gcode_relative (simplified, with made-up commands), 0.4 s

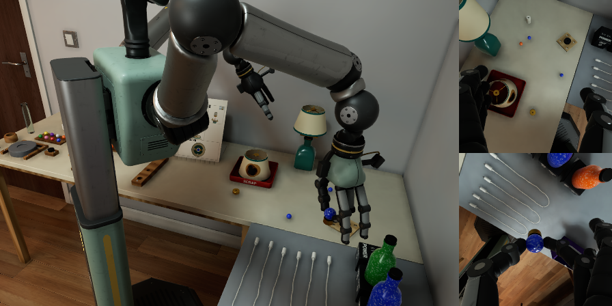R 292 -540 375, -1 0 -100, -15 -99 0, 20, tips 0 -21 144, 23 78 145, 0 17 146, -23 77 145. L 516 0 384, 49 -30 -82, -52 -86 0, 126, tips 0 73 145, 23 -71 147, 0 -71 146, -23 -71 147. Base. Camera -210 -915 826, 46 74 -48, 86 -51 5

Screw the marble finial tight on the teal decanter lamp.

T1 G91 G1 X-0.6 Y-0.8 Z-0.2 A0.0 B0.0 C0.0 S5.5
T2 G91 G1 X-0.7 Y-0.8 Z0.3
M100 (base) 1.5 6.5 2.4
